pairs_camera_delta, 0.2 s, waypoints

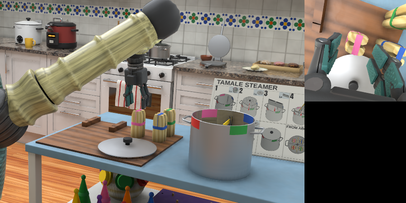R -62 3 1767, 3 93 37, 90 14 -42, 61. Camera 566, 5 -97 -23

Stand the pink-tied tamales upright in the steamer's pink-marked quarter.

position x=+0 y=+3 z=+0
